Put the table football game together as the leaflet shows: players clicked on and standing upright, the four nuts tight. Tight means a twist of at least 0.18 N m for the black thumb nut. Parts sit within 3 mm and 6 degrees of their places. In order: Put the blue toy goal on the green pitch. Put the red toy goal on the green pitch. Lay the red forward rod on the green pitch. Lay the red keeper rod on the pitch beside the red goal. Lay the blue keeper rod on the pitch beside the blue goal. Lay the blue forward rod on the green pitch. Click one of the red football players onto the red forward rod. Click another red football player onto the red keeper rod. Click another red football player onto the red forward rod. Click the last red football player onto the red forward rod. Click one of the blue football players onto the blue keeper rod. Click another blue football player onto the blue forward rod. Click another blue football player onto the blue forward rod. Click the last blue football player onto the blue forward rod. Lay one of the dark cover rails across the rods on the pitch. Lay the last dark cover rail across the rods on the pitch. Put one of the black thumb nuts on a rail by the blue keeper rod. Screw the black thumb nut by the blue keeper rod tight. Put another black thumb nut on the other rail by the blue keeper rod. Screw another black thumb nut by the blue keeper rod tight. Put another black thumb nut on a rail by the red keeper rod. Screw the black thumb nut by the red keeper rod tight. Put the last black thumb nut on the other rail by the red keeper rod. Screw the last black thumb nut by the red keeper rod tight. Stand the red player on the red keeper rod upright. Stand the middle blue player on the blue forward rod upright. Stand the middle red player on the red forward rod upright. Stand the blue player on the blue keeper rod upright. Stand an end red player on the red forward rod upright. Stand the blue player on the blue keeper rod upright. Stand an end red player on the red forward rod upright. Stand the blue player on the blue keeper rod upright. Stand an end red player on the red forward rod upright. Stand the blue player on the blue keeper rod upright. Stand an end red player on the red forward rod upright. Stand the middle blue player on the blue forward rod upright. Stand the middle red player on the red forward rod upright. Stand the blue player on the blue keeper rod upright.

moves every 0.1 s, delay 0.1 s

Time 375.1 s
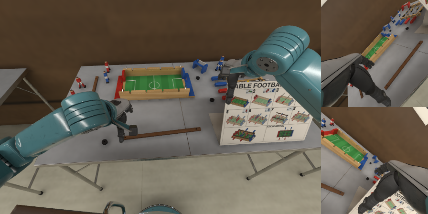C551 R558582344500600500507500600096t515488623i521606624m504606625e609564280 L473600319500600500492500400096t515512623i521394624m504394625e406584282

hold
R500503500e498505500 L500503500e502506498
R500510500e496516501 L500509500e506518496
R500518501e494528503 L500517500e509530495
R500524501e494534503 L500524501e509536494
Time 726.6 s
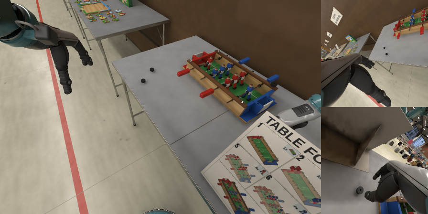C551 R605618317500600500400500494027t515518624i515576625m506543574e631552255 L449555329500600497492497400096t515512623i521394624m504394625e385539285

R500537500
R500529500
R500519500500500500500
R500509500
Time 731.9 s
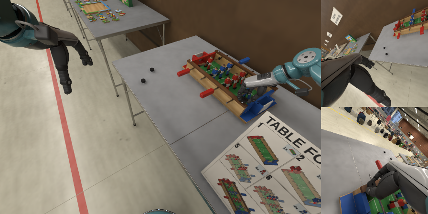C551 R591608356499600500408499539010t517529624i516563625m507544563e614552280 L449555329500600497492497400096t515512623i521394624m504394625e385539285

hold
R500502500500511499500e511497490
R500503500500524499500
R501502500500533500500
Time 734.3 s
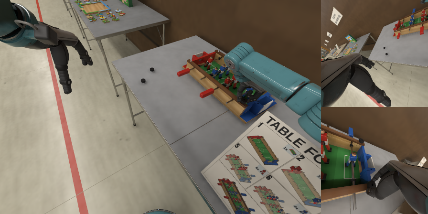C551 R591609356500600500597500478011t516528624i516562625m507544563e592556293 L449555329500600497492497400096t515512623i521394624m504394625e385539285

Rt500507498i500494498
Rt500499500i501500500
Ri501501500
Rt500499500i500502500
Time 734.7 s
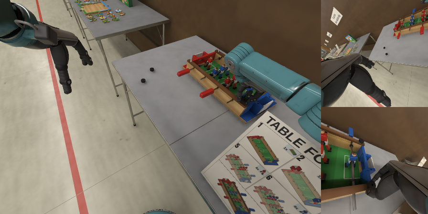C551 R592609355500600500597500478014t516525625i517563625m507544563e592556293 L449555329500600497492497400096t515512623i521394624m504394625e385539285

R500501500t500499500i500503500
Rt500497500i500504500
Rt499494500i499507500m500499505
Ri499506500m500500506
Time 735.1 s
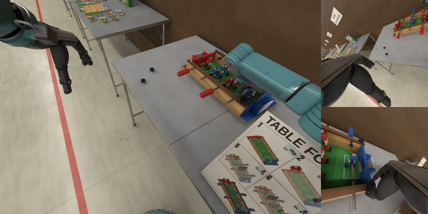C551 R592610355500600500597500478019t516522625i516568625m507544564e592556293 L449555329500600497492497400096t515512623i521394624m504394625e385539285

Rt499499500m500500506
Rm500500506
R495500507500499500500
R488500517500497500500m500500503
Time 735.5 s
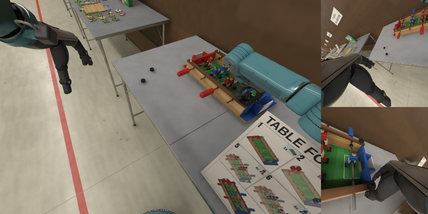C551 R591610357500600500598500478022t515521625i516572625m507544572e591556294 L449555329500600497492497400096t515512623i521394624m504394625e385539285

R489499512500492499500
R497499498501487499500
R502500487501484500500m500500501
R502500484500483500500i499499500
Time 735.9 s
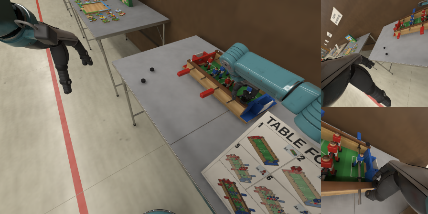C551 R589609357501600501600499498023t515521625i516573626m507544574e593557292 L449555329500600497492497400096t515512623i521394624m504394625e384539285

R498501485499483500500
R495501487499484501500
R493500489500484501500
R492500490500484500500e516497490
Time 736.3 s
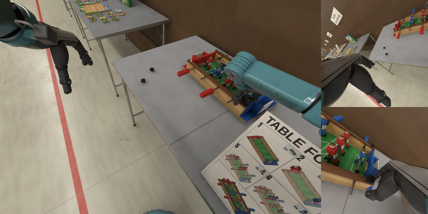C551 R587610351500600500598500522024t515521625i514575626m507544574e603558286 L449555329500600497492497400096t515512623i521394624m504394625e385539285

R490500492500483500500i500496499
R488500495500483501500i501495499
R487500498499484501500
R488500502499484500500
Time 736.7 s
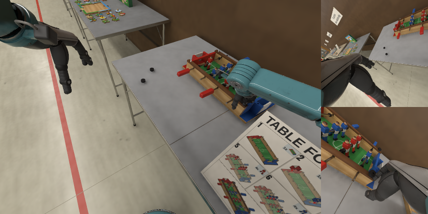C551 R582610349500600500589500545022t515521625i515571625m507544574e608557283 L449555329500600497492497400096t515512623i521394624m504394625e385539285

R492500507500483500500
R499501511500483500500
R505500511500484500500i500502501
R509500510500484500500i500504501
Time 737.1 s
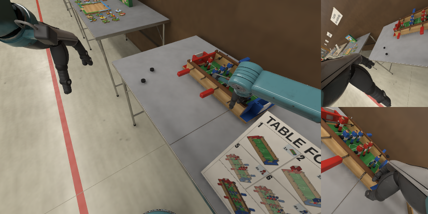C551 R581610352501600500578500563020t515521625i516568625m507544574e610556282 L449555329500600497492497400096t515512623i521394624m504394625e385539285

R512501508500484500500i500505501
R514500505501484500500i499505501
R515500502501484501500e517492485
R516500500500484501500i499505500
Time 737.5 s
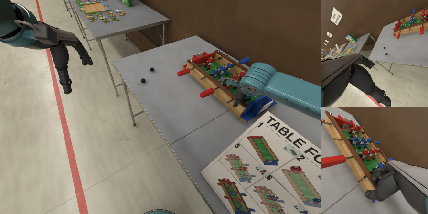C551 R586610355500600501557500582022t515521625i516572626m507544574e616554277 L449555329500600497492497400096t515512623i521394624m504394625e385539285

R517500497500484500500
R516501494500484500500
R514500492500484500500
R511500491500484500500i500498500
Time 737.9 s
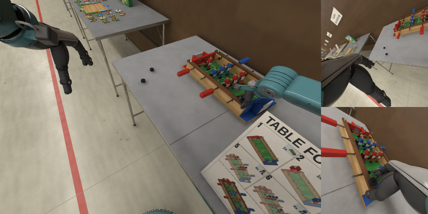C551 R592610352500600500536499593024t515521625i515576626m507544574e623552269 L449555329500600497492497400096t515512623i521394624m504394625e385539285

R508500490500484500500i500497500
R505501488500484500500i500496500
R502500488500483500500
R500500487500483501500i500496500
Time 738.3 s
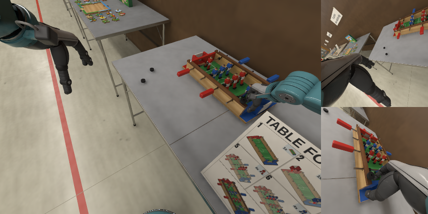C551 R594610348501600501516499599024t515521625i514575626m507544574e628550262 L449555329500600497492497400096t515512623i521394624m504394625e385539285

R496500488500484501500i501495499
R493500490500484500500
R490500497499483500500
R489500503499483500500
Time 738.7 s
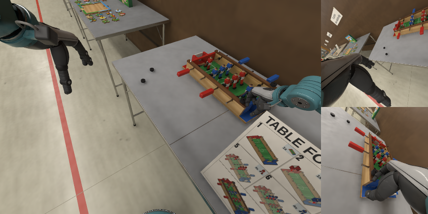C551 R592610345500600500492500600021t515521625i515569625m507544574e630548258 L449555329500600497492497400096t515512623i521394624m504394625e385539285

R491501509500483500500e497496509
R495501512500483500500i500503501
R499501513499484500500i500505501
R502501514499484500500i499507501
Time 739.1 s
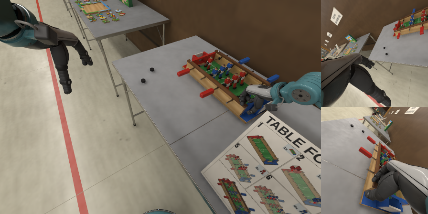C551 R589610348500600500467500594020t515521625i516567625m507544574e629547262 L449555329500600497492497400096t515512623i521394624m504394625e385539285

R505500514500484500500i499508501
R508500514500484500500i499508501
R512500513500484500500
R513501510500484500500i499503500
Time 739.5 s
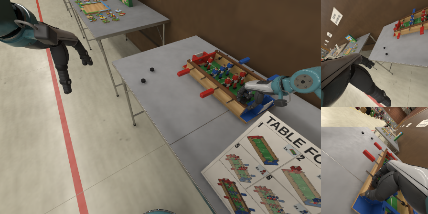C551 R592610353500600500445500584024t515521625i516576626m507544574e626548267 L449555329500600497492497400096t515512623i521394624m504394625e385539285

R513500507500484500500i499500500
R513500505500484500500i499498500
R513500502500483500500
R513500499500483499500i500497500
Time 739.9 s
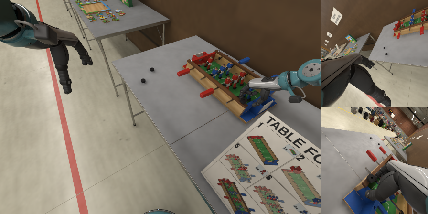C551 R597610356499600500427500568024t515521625i514575626m507544574e622551271 L449555329500600497492497400096t515512623i521394624m504394625e385539285

R512500496500483499500i501497500
R511500494500483500500
R508501492500484500500i501496499
R505501489500484500500i501495499
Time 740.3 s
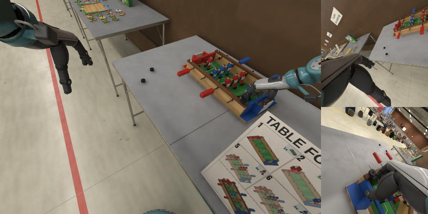C551 R602610353499600501412499547022t515521625i514572625m507544574e619551275 L449555329500600497492497400096t515512623i521394624m504394625e385539285

R502501491500488500500i501496499
R499501496500494500500
hold
hold
